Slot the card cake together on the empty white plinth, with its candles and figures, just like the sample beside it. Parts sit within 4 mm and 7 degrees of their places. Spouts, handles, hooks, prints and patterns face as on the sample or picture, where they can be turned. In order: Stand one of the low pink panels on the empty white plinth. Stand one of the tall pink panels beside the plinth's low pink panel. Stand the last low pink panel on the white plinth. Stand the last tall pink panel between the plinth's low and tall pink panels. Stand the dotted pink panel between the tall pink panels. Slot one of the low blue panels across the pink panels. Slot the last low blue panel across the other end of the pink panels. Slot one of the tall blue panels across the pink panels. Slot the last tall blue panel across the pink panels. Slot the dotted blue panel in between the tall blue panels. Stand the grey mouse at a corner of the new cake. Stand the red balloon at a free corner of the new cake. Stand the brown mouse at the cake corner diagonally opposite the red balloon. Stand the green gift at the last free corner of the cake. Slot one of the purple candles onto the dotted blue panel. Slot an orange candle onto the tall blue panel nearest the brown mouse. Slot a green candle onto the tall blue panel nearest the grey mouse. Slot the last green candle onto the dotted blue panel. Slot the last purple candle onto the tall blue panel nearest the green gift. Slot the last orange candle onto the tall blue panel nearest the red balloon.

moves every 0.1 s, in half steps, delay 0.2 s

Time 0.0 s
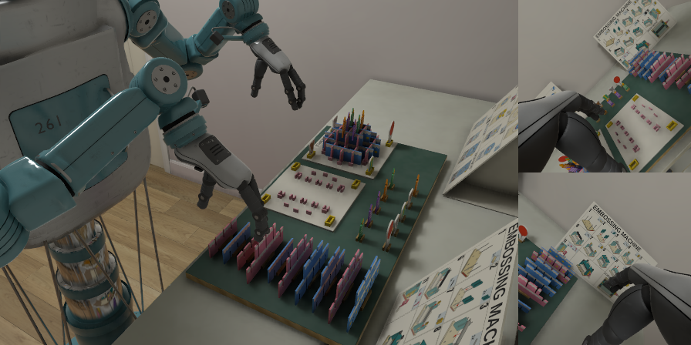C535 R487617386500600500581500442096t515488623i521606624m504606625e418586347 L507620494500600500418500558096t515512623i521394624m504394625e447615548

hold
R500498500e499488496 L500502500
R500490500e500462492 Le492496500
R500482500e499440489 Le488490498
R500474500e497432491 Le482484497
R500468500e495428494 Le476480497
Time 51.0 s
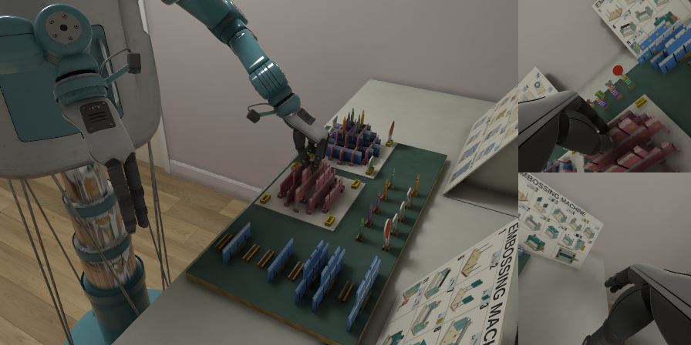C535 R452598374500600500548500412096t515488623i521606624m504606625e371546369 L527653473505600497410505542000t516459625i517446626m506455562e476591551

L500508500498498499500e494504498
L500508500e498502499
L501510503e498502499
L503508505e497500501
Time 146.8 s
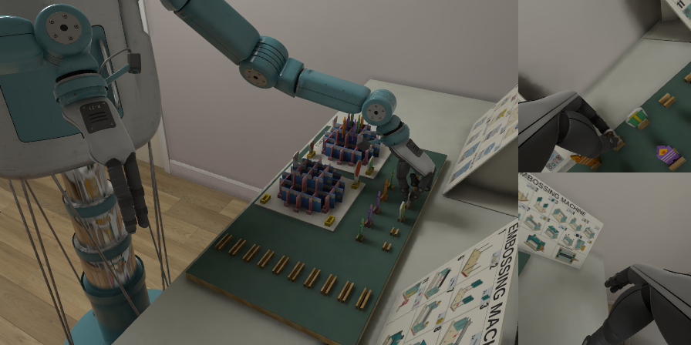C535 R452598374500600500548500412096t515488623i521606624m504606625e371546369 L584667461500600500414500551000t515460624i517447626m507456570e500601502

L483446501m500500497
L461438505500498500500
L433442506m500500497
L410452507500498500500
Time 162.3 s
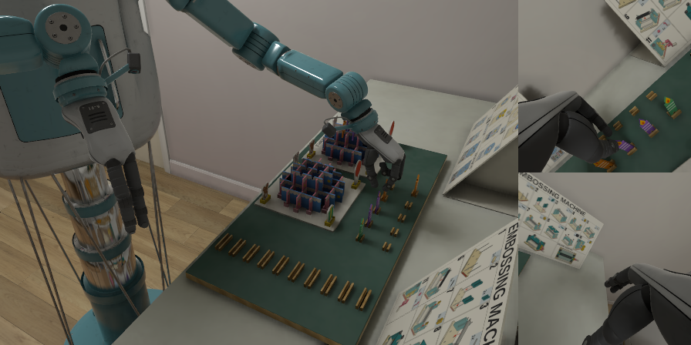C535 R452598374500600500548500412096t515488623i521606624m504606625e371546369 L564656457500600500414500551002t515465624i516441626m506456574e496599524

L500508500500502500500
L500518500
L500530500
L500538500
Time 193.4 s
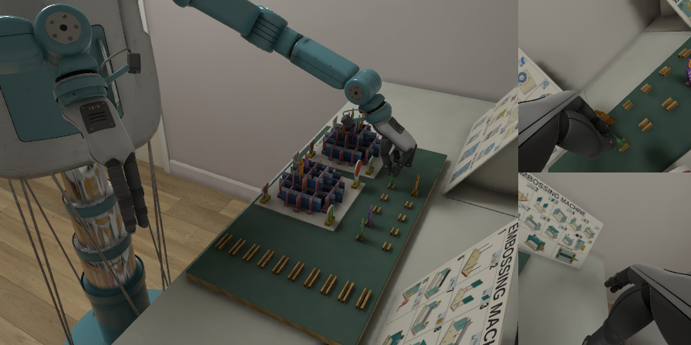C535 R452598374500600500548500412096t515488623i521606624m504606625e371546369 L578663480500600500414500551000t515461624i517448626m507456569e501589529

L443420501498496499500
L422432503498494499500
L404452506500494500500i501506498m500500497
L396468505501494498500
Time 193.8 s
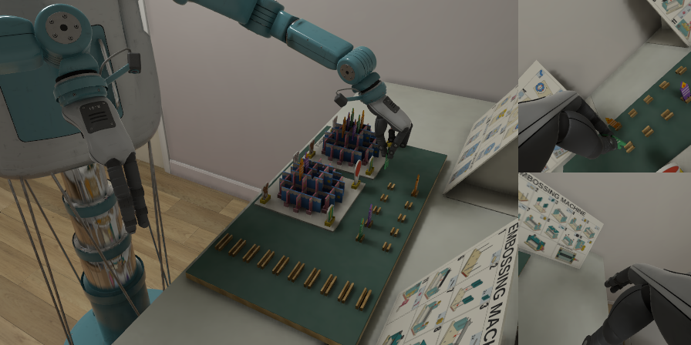C535 R452598374500600500548500412096t515488623i521606624m504606625e371546369 L572648480501600500413501550000t515462625i517450625m507456566e498583540

L389484505499492497500
L389494505498492499500
L391504506498494499500
L398510504498494499500
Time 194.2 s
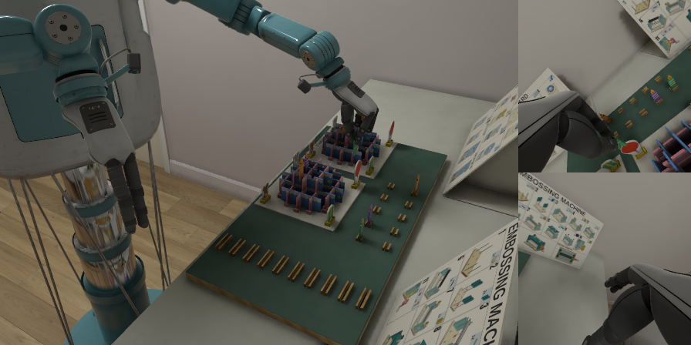C535 R452598374500600500548500412096t515488623i521606624m504606625e371546369 L551641481503600499411503546000t515463625i517450625m507456563e484586550

L424514501
L454516500500498500500t503489497i501505499m500499500
L481512500
L494506500
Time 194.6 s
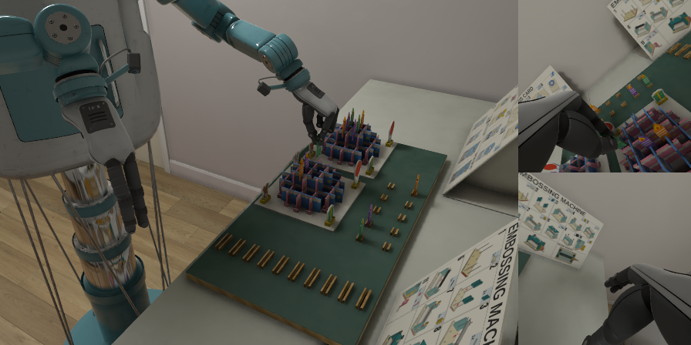C535 R452598374500600500548500412096t515488623i521606624m504606625e371546369 L531642482504600498409504542000t515463625i517450625m507456563e467591555

L500502500499500502500
Lt501491497i501509497
hold
L500502500499502497500t502489496i502511496
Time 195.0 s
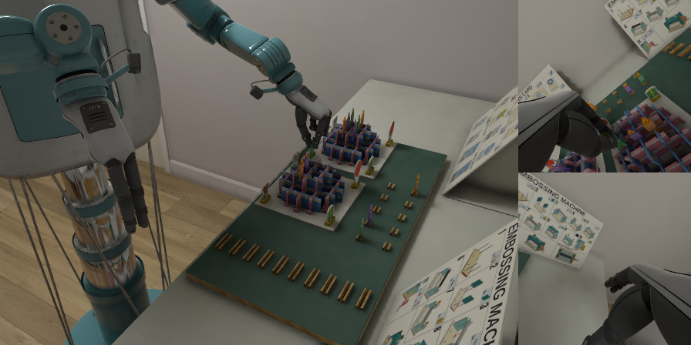C535 R452598374500600500548500412096t515488623i521606624m504606625e371546369 L529643483504600498409504542000t516460624i517447626m507455563e465592555

L499506502494506492500i502512496
L497510503493506489500
L497512501
L500512500499502497500
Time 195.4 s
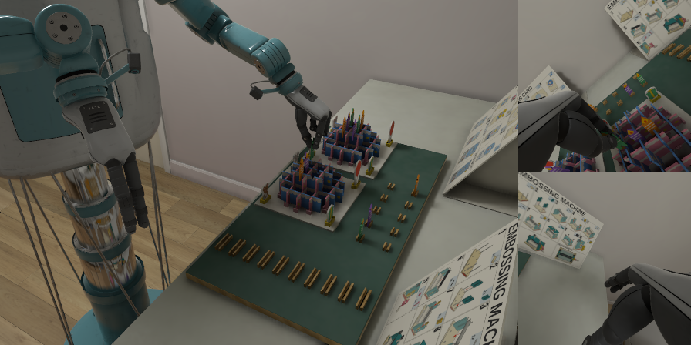C535 R452598374500600500548500412096t515488623i521606624m504606625e371546369 L529644483506600496410507543000t516460624i517447626m507455563e463592555

L502512501
L500514500
L500514500
L500514500
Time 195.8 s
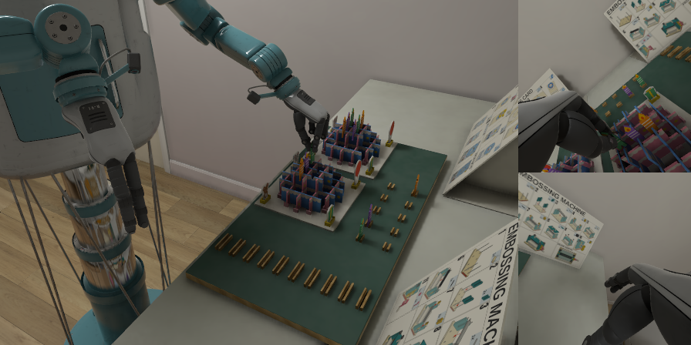C535 R452598374500600500548500412096t515488623i521606624m504606625e371546369 L529646483509599494411510545000t516461624i517448626m507455563e460593556

L500514500
L500514500e503500499
L500514500
L501514503
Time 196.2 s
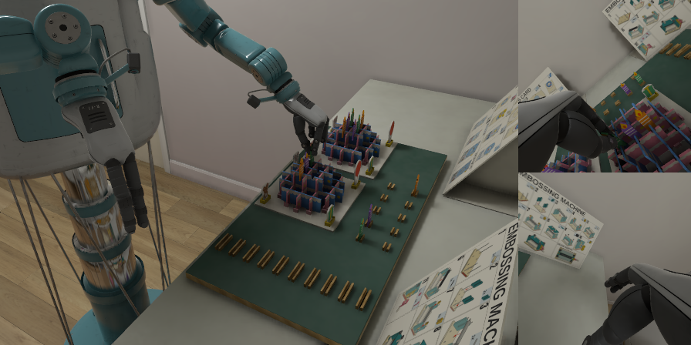C535 R452598374500600500548500412096t515488623i521606624m504606625e371546369 L529649483509599494411510545000t516461624i517448626m507455563e460594555

L500516500
L500512500
L499506502
L499502502
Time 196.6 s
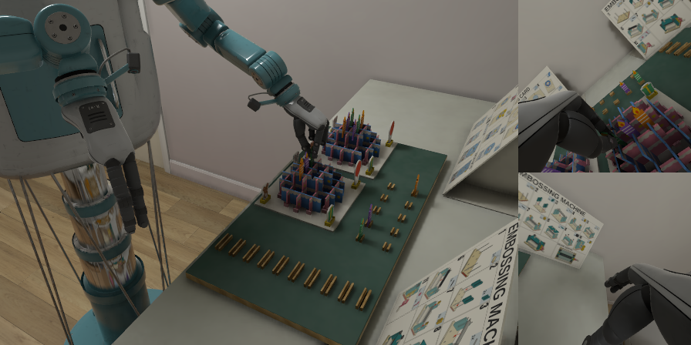C535 R452598374500600500548500412096t515488623i521606624m504606625e371546369 L529650483509599494411511545000t516460624i517448626m507455563e460594555

L499504502
hold
hold
L500500500
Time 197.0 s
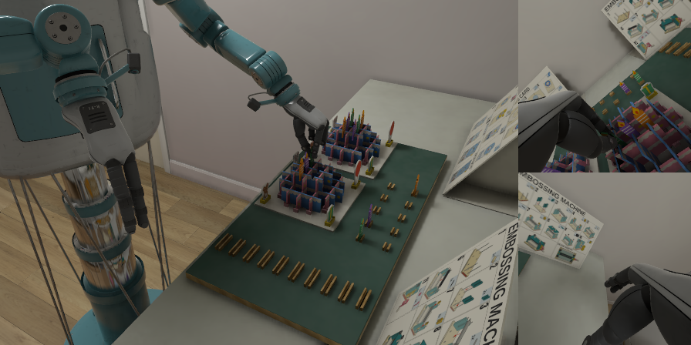C535 R452598374500600500548500412096t515488623i521606624m504606625e371546369 L529650483509599494411510545000t516460624i517448626m507455563e460594555

hold
hold
hold
L500500500
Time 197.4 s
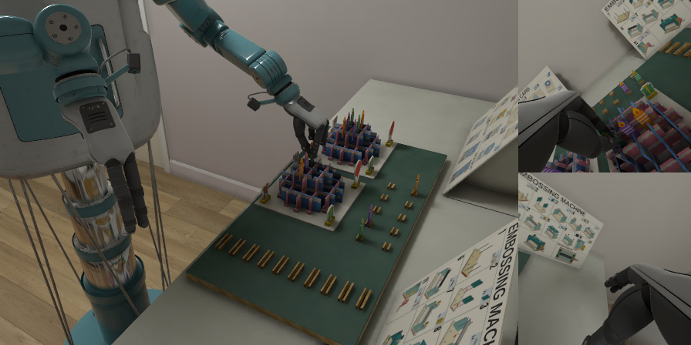C535 R452598374500600500548500412096t515488623i521606624m504606625e371546369 L529650483509599494411510545000t516460624i517448626m507455563e460594555

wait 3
Lt501491497i501508497
Lt500497499i500503499
Lt500501500i500499500
Li500498501
Lt501501500i500497501
Lt500501500i499496501
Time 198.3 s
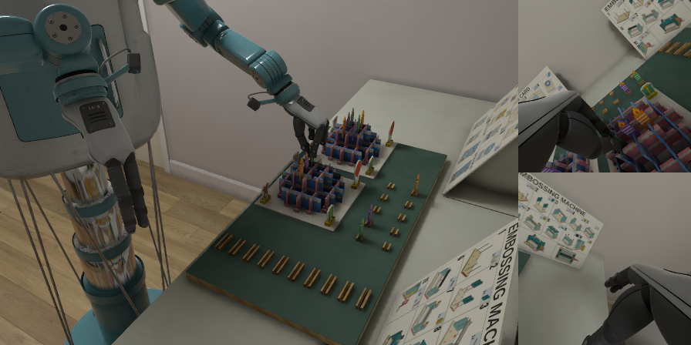C535 R452598374500600500548500412096t515488623i521606624m504606625e371546369 L529650483509599494411510545000t515463625i517449626m507455563e460593555

Lt500504499i498491500m500500502
Li499492500m500501505
Lt500502500i500496499m500500506
Lt500499500
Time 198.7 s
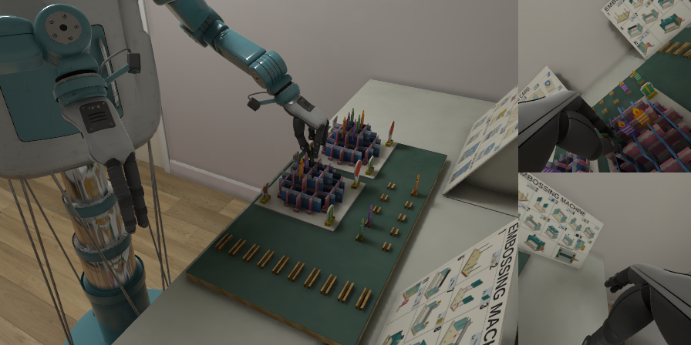C535 R452598374500600500548500412096t515488623i521606624m504606625e371546369 L529650483509599494411510545000t515464625i516445627m507455563e460593555

L500498500m499499504
L500488500i500501500
L500474500m500500502
L503454499m500500502
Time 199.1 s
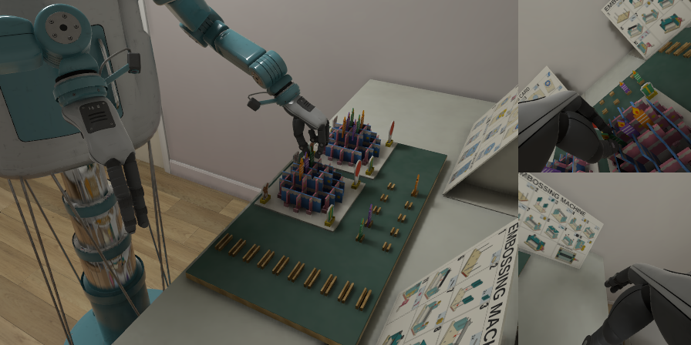C535 R452598374500600500548500412096t515488623i521606624m504606625e371546369 L529650483509599494411510545003t515466624i516441626m506455570e460593555

L505442489
L518456464501502503500
L531482434503502505500m500501501
L541506416503504505500
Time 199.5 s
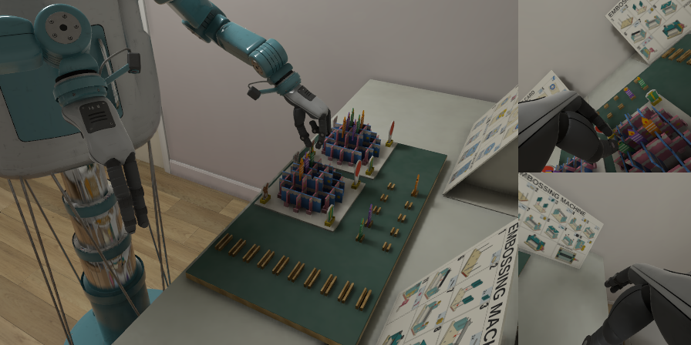C535 R452598374500600500548500412096t515488623i521606624m504606625e371546369 L529642482509599494411510545002t515465624i516441626m506455572e462591556

L543520409503504503500m500501501e587528429
L544530407503504503500
L544534407503504503500
L543536409503504505500
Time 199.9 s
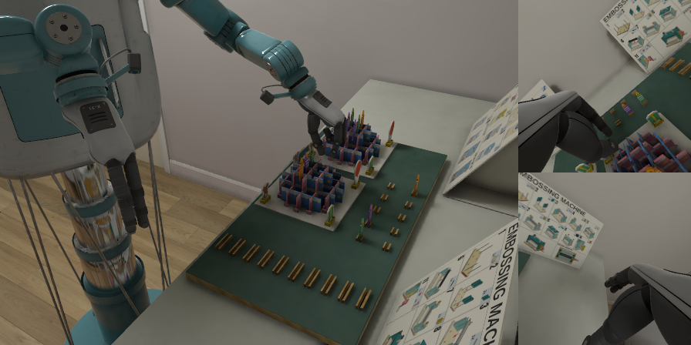C535 R452598374500600500548500412096t515488623i521606624m504606625e371546369 L536641466505600496412507547001t515465624i516442626m506456573e479596545

L543538411503504505500
L540540412503504505500
L536540419501504503500
L527532439
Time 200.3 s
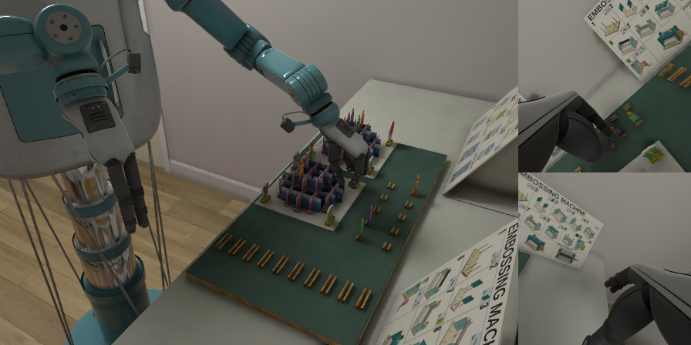C535 R452598374500600500548500412096t515488623i521606624m504606625e371546369 L545649448502600499413502549001t515465624i516442626m506456574e491601527

L516524461500502500500
L505512483
hold
L500500500
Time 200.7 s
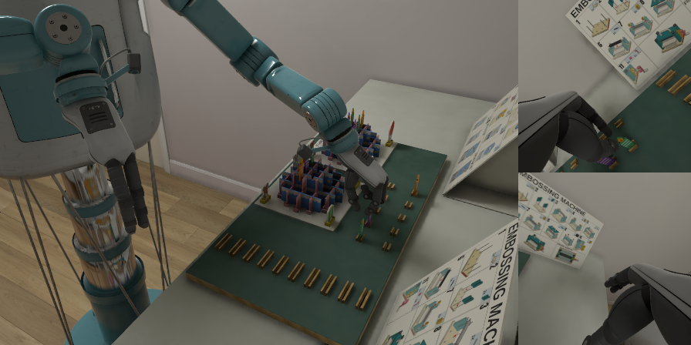C535 R452598374500600500548500412096t515488623i521606624m504606625e371546369 L551656435500600500414500551001t515465624i516442626m506456574e495604512

hold
hold
L500506500
L498512499499500502500
L498520499
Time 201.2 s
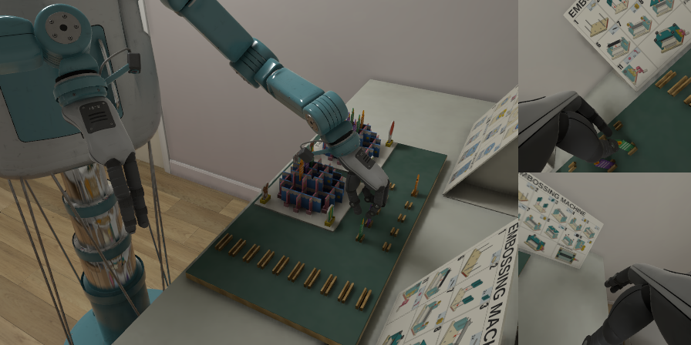C535 R452598374500600500548500412096t515488623i521606624m504606625e371546369 L551656434500600500414500551001t515465624i516442626m506456574e495604511

L500526500
L500524500
L502516501
L500508500
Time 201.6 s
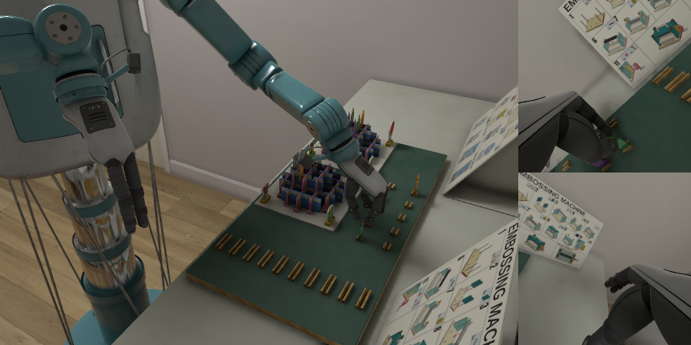C535 R452598374500600500548500412096t515488623i521606624m504606625e371546369 L551661434499600500414500551001t515465624i516442626m506456574e494605510

hold
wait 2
Lt500496500i501505500
hold
Lt500496500i501506500
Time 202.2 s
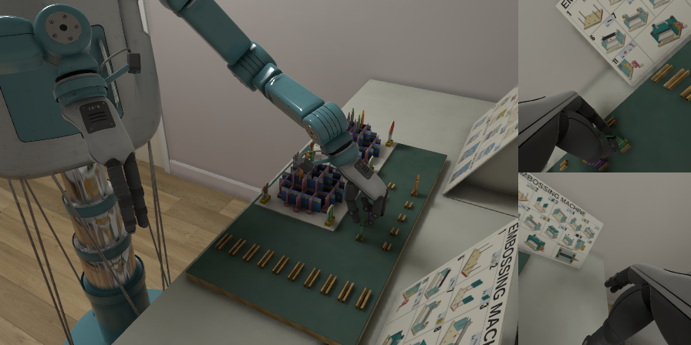C535 R452598374500600500548500412096t515488623i521606624m504606625e371546369 L551662434500600500414500551001t515465624i516442626m506456574e493606509

Lt500496500i500505499
Lt500499500i500503499
Lt500496499i500506498m500500499
Lt500492497i501508497m500500497
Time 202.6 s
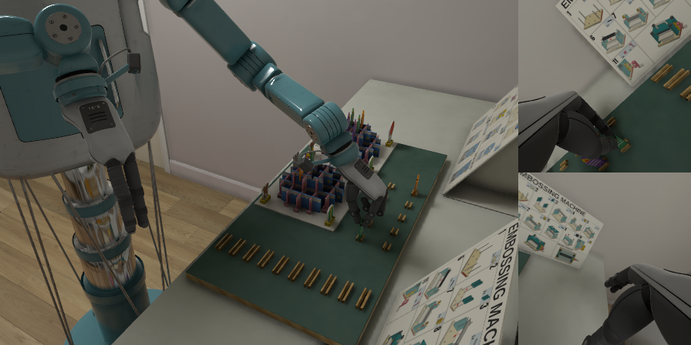C535 R452598374500600500548500412096t515488623i521606624m504606625e371546369 L551662434500600500414500551000t515462625i517446626m506456574e493606509

L500498500
L500496500t501491497i502509497m500500497
L500490500m500500497
L498480506m500500497
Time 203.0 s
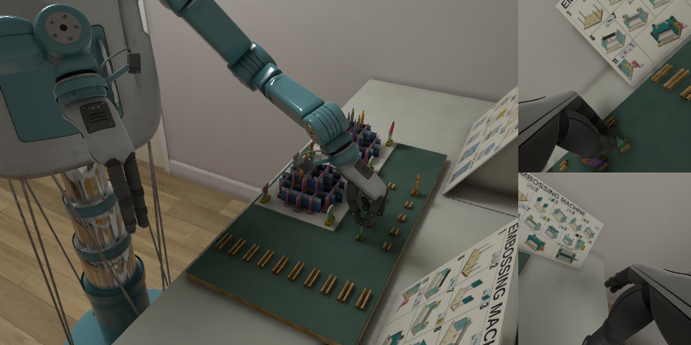C535 R452598374500600500548500412096t515488623i521606624m504606625e371546369 L551662434500600500414500551000t515461624i516448626m506456571e493606509

L493470517m500500497
L479456540499498497500
L468446561499496497500m500500497
L459442577499494497500
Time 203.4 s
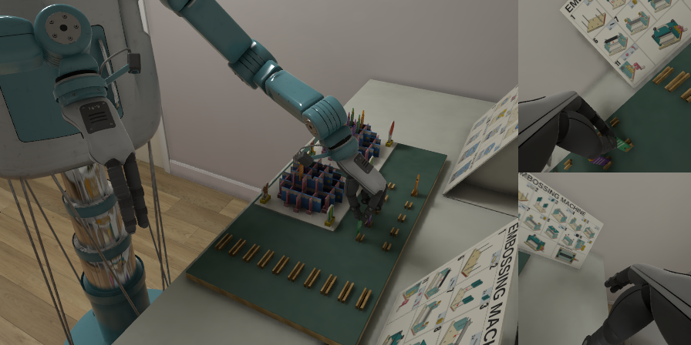C535 R452598374500600500548500412096t515488623i521606624m504606625e371546369 L550658435500600500414500551000t515461624i517448626m506456568e494605512

L457444585499492497500m500500497
L454450588499492497500
L453454590499494497500
L453462590499494497500i500508497m500499498
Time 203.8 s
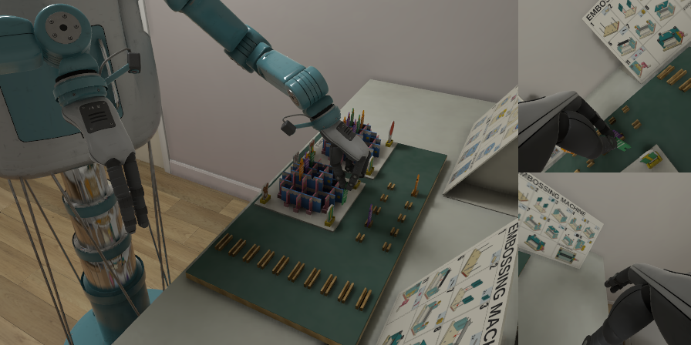C535 R452598374500600500548500412096t515488623i521606624m504606625e371546369 L543647450502600498412503548000t515461624i517448626m506456565e490601529

L457474585501492498500
L468496561e449482549
L483512534e466490527
L493512515500498500500e484496510
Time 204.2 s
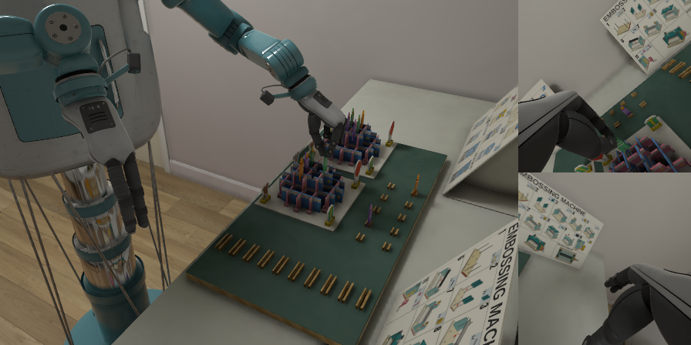C535 R452598374500600500548500412096t515488623i521606624m504606625e371546369 L533639468504600497410505543000t515461624i516448626m506455563e478595546

hold
L500502500500500500500
hold
hold
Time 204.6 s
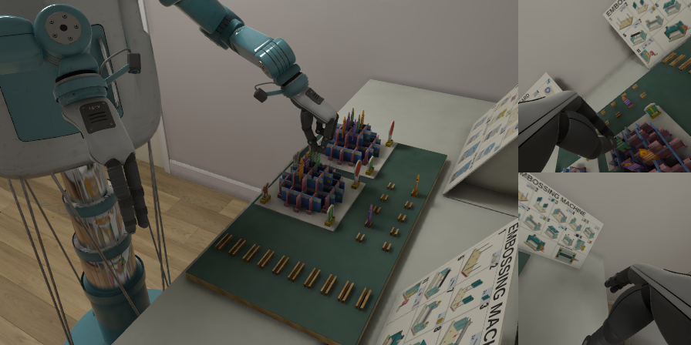C535 R452598374500600500548500412096t515488623i521606624m504606625e371546369 L531640473505600497409505542000t515461624i516448626m506455562e474594550

L501502498499500497500t502490497i502510497
L501508498497498495500t502489496i502510496
L498512499497498495500i502511496
L498512499
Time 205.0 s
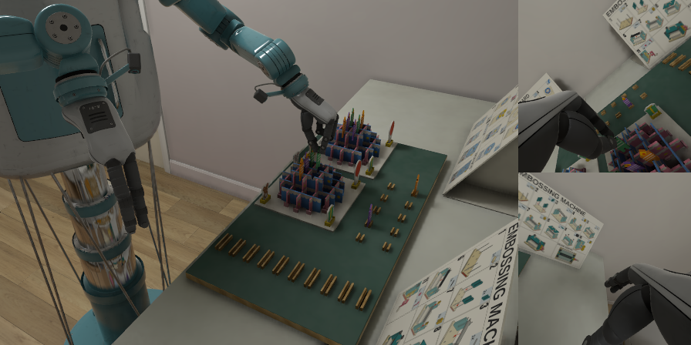C535 R452598374500600500548500412096t515488623i521606624m504606625e371546369 L531641472506600497409506542000t515460624i517447626m506455562e473594550

L500512500
L502512501
L500512500
L499514502
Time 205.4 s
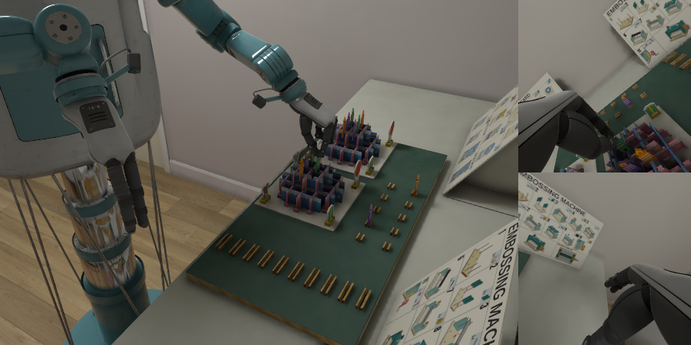C535 R452598374500600500548500412096t515488623i521606624m504606625e371546369 L531643472507600496409508541000t515460624i517447626m506455562e471596549

L499516502
L499518502
L500518500
L499518502
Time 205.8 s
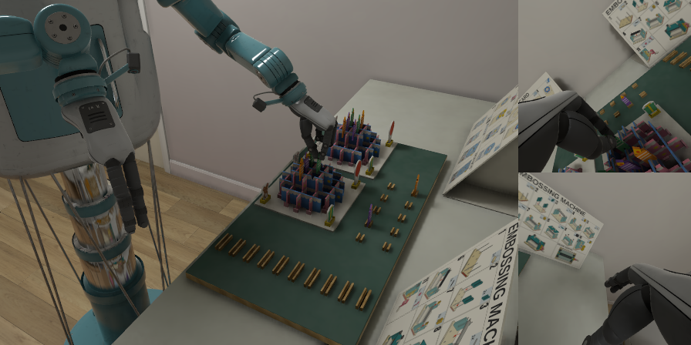C535 R452598374500600500548500412096t515488623i521606624m504606625e371546369 L531645472508600496409509541000t515460624i517447626m506455562e471596549

L499518502
L499520502
hold
L499506502
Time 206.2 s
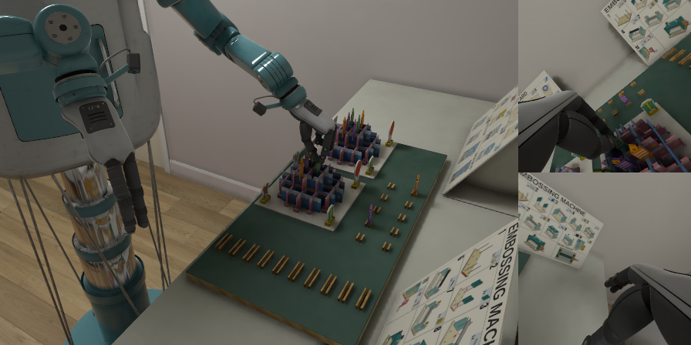C535 R452598374500600500548500412096t515488623i521606624m504606625e371546369 L531647472508600496409509541000t515460624i517447626m506455562e470597548

L499502502
hold
hold
L500500500
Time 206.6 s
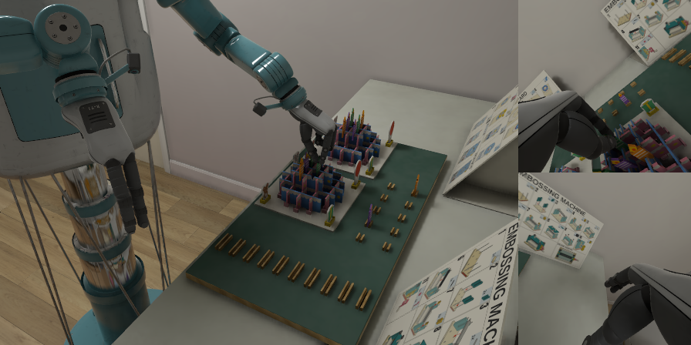C535 R452598374500600500548500412096t515488623i521606624m504606625e371546369 L531647472508600496409509541000t515460624i517447626m506455562e470597548

hold
hold
hold
L500500500
hold
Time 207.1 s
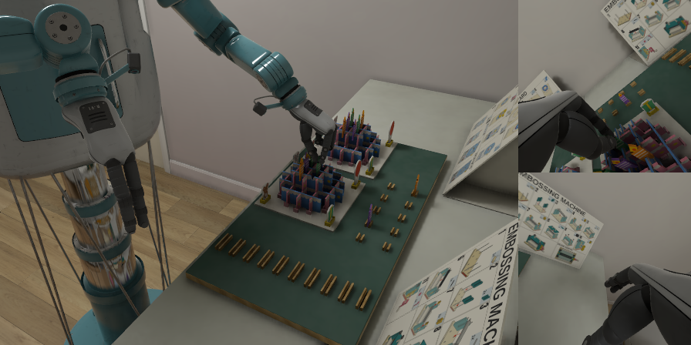C535 R452598374500600500548500412096t515488623i521606624m504606625e371546369 L531647472507600496409508541000t515460624i517447626m506455562e470597548

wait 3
Lt502495499i501506498
Lt500501500i500501500
Li500499500
Lt500501500i500498500
Lt500502500i500497500
Lt500502500i499495500
Lt501502499i499491500
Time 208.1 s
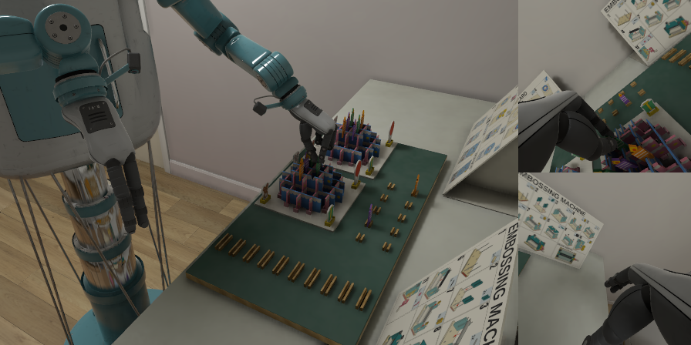C535 R452598374500600500548500412096t515488623i521606624m504606625e371546369 L531647472507600496409508541000t515462624i517447626m506455562e470597548

Li499490500
Lt500501500i499492500m500500502
Li500499499m500503504
L500492500m500500505
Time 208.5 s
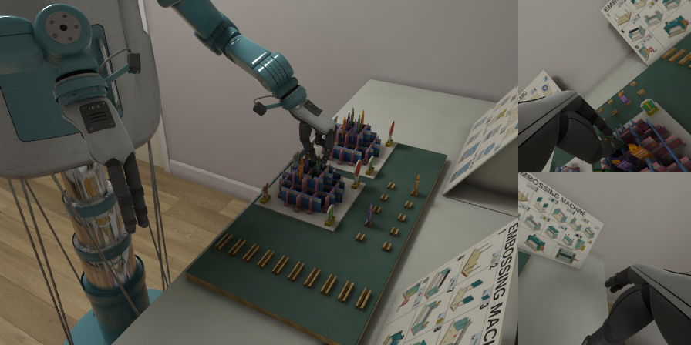C535 R452598374500600500548500412096t515488623i521606624m504606625e371546369 L531647472507600496409508541002t515464623i516440626m506455562e470597548

L500478500m500502505
L503468497m500500507
L509466492m500500505
L527480475501502503500m500499504
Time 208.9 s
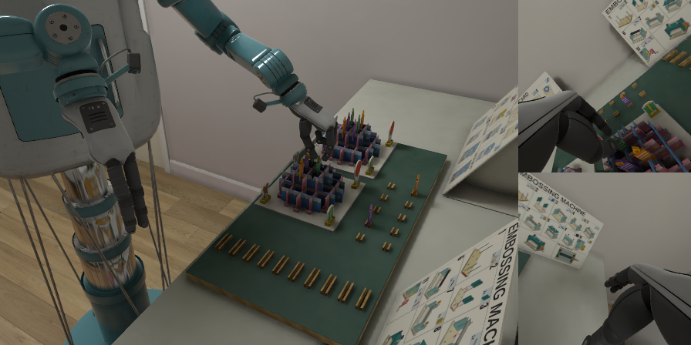C535 R452598374500600500548500412096t515488623i521606624m504606625e371546369 L531644472507600496409508541001t515465624i516440625m506457568e470597549

L549506450503506505500m500500502
L567530433503508505500m500500502
L576542425503510505500
L576546423503510505500
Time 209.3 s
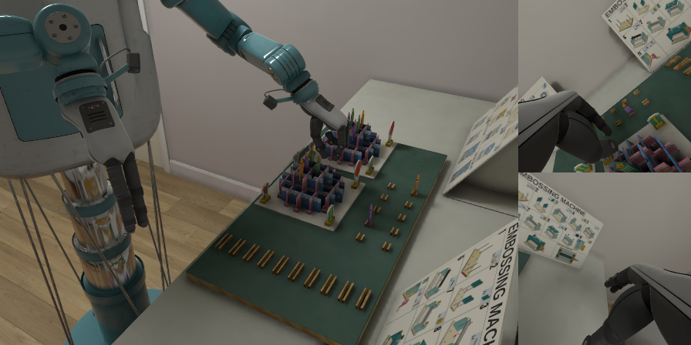C535 R452598374500600500548500412096t515488623i521606624m504606625e371546369 L538643465505600497410506544001t515465624i516441625m506457573e479596544

L574548425503510505500
L561544437503508503500
L543534457501506503500
L522522476
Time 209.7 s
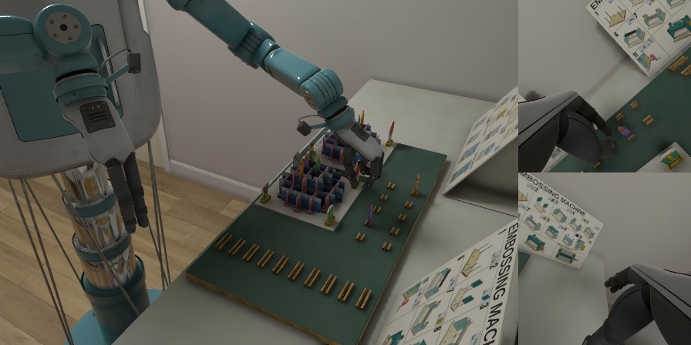C535 R452598374500600500548500412096t515488623i521606624m504606625e371546369 L553652450501600500413501550001t515465624i516441625m506457574e493599527

L507510490
hold
hold
hold
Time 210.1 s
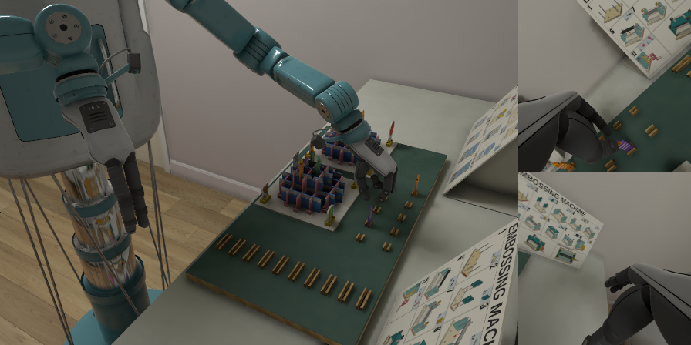C535 R452598374500600500548500412096t515488623i521606624m504606625e371546369 L558656445500600500414500551001t515465624i516441625m506457574e497600519

L500506500
L502514501
L500522500
L500524500
L500522500
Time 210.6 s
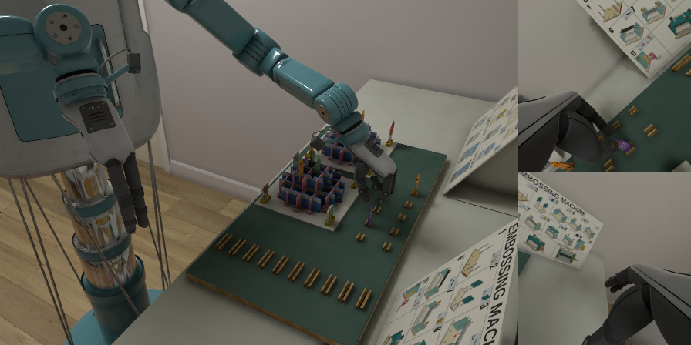C535 R452598374500600500548500412096t515488623i521606624m504606625e371546369 L557657445500600500414500551001t515465624i516441625m506457574e496600518

L500516500
L500510500
hold
hold
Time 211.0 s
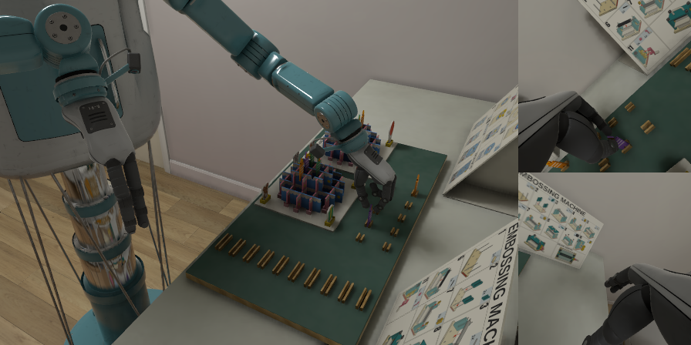C535 R452598374500600500548500412096t515488623i521606624m504606625e371546369 L558662445500600500414500551001t515465624i516441625m506457574e495602517

hold
Lt500496500i500504500
hold
Li500504500
Lt500497500i500504500
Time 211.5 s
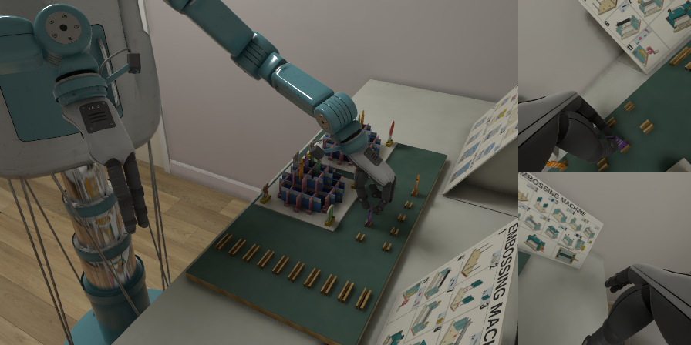C535 R452598374500600500548500412096t515488623i521606624m504606625e371546369 L558662445500600500414500551000t515463624i516442625m506457574e495602517

Lt500497500i500504500
Lt500498500
Lt501498499i501503499
L500498500t501494497i501507497m500500497
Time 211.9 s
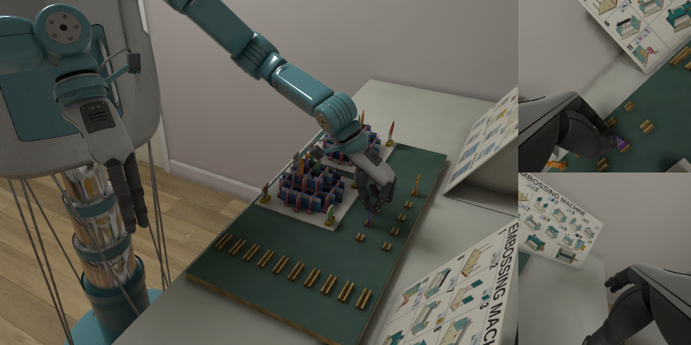C535 R452598374500600500548500412096t515488623i521606624m504606625e371546369 L558662445500600500414500551000t515461624i516445626m506457574e495602517

L500494500t501493497
L500490500t500492498i501507498m500500497
L495482503m500500497
L487472507m500500497
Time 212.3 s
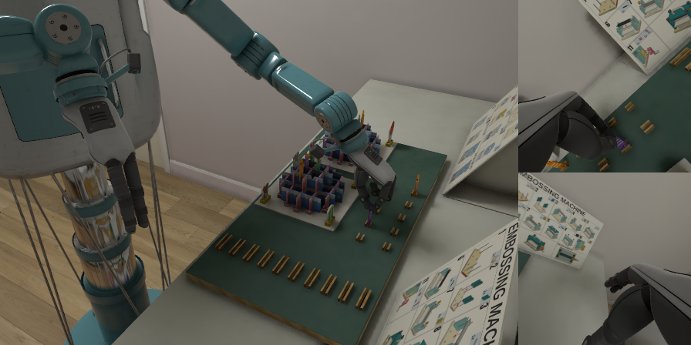C535 R452598374500600500548500412096t515488623i521606624m504606625e371546369 L558661445500600500414500551000t515461624i516447625m506457571e495602517

L471458520500498500500t501493498m500500497
L454446534501494498500
L439442542499494497500i501508497m500500497e476482570
L431442546499494497500
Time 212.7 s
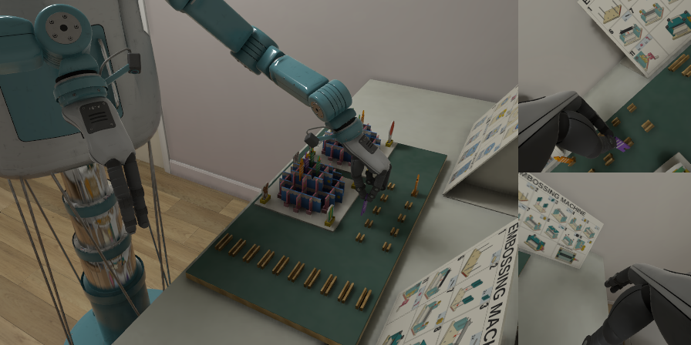C535 R452598374500600500548500412096t515488623i521606624m504606625e371546369 L554654448501600500414501550000t515460624i516446626m506457568e495600521

L426446548499492497500
L426452550499492497500i501507497m500499497
L428462551499492497500
L433476546499494497500
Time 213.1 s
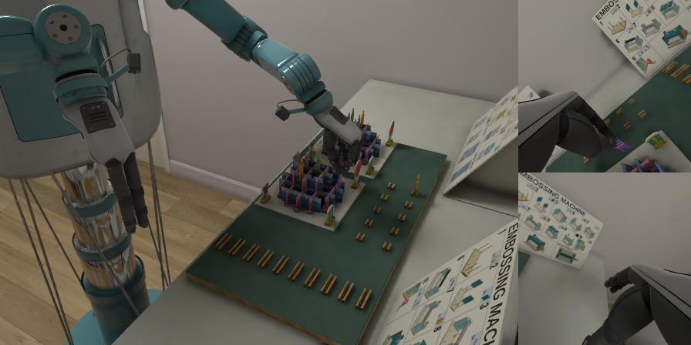C535 R452598374500600500548500412096t515488623i521606624m504606625e371546369 L540643458503600498411504546000t515460624i516447626m506456566e488597536

L452496533499496497500
L474512517
L492514506500498500500
hold
